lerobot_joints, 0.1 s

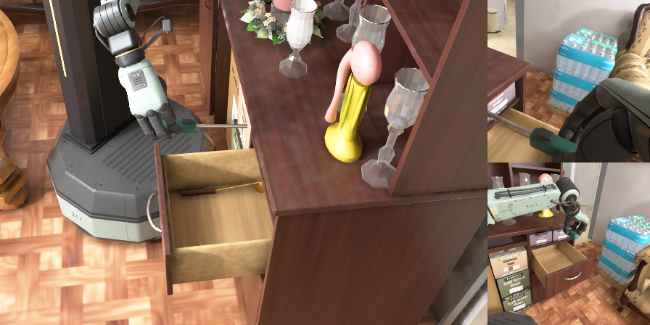R joints 55 -8 109 26 -68 -7, 427 -275 391, 25 27 -93, 73 -69 0, 18, tips 21 33 149, 27 71 151, 5 71 149, -16 68 146. Torso joints 684. Camera 1066 -1005 1360, -34 57 -75, 81 58 7
{"j1.pos": 54.6, "j2.pos": -7.8, "j3.pos": 108.7, "j4.pos": 25.8, "j5.pos": -67.5, "j6.pos": -6.8, "grip.pos": 16, "thumb_x.pos": 20.5, "thumb_y.pos": 33.4, "thumb_z.pos": 148.9, "index_x.pos": 27.2, "index_y.pos": 71.1, "index_z.pos": 150.8, "middle_x.pos": 4.9, "middle_y.pos": 70.6, "middle_z.pos": 149.4, "ring_x.pos": -16.2, "ring_y.pos": 68.4, "ring_z.pos": 146.3, "t1.pos": 683.9}

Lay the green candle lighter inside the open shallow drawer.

{"j1.pos": 55.4, "j2.pos": -7.3, "j3.pos": 108.2, "j4.pos": 25.0, "j5.pos": -68.0, "j6.pos": -8.1, "grip.pos": 3, "thumb_x.pos": 20.5, "thumb_y.pos": 55.4, "thumb_z.pos": 142.9, "index_x.pos": 26.2, "index_y.pos": 56.2, "index_z.pos": 145.4, "middle_x.pos": 5.2, "middle_y.pos": 67.0, "middle_z.pos": 148.0, "ring_x.pos": -15.8, "ring_y.pos": 64.2, "ring_z.pos": 144.8, "t1.pos": 684.0}
